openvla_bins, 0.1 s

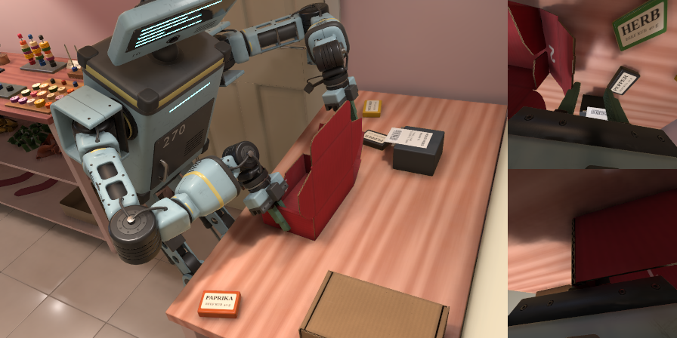R 84 138 1126, 56 80 22, 57 -56 60, 10. L 276 -130 1282, 37 83 42, 57 -56 60, 44. Base. Camera 1672, -15 -79 -59

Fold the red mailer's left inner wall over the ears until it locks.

128 128 128 128 128 128 21 119 132 117 123 131 124 102 128 128 128
